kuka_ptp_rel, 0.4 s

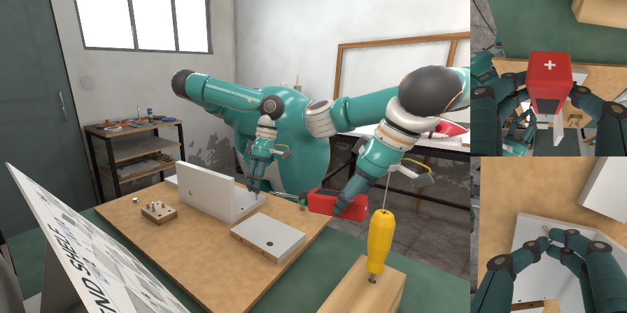R joints 139 14 -85 98 95 -83 92, 355 161 71, 29 -4 -96, 89 38 25, 0, tips 0 -7 145, 12 8 146, -12 4 145. L joints 96 114 -67 97 -48 88 9, 416 430 143, 0 -40 -91, 100 1 -1, 35, tips 0 26 144, 12 -26 146, -12 -26 146. Torso joints 391. Base. Camera 874 567 391, -69 -64 -32, -67 74 -3

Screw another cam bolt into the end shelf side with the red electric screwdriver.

R: PTP_REL {A1 -0.08, A2 0.20, A3 -0.02, A4 0.39, A5 -0.08, A6 0.02, A7 0.18}
R: GRIP(0.1)
L: GRIP(21.0)
L: SET_index({index_x 0.0, index_y -0.7, index_z 0.9})
L: SET_middle({middle_x 0.0, middle_y 0.2, middle_z -1.0})
